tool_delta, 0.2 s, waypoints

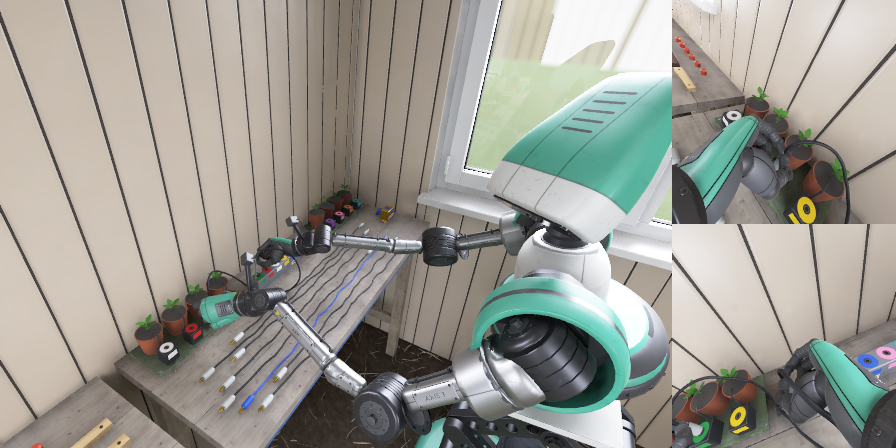R -214 645 859, -71 59 -38, -46 3 89, 0, tips 18 40 107, 19 53 108, 7 45 62, -10 44 55, -22 42 50. L -307 655 714, -42 54 73, 86 -3 51, 0, tips 18 -40 107, 19 -53 107, 7 -45 63, -11 -44 55, -22 -42 50. Base. Camera 734, 2 50 87, 100 -3 0

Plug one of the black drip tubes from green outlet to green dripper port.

R507502499500504500500t505527477i507475478m500500500r500500499l500501500 L484498512500498500500t505472476i506526479m500500500r501500499l500499500 B500500500
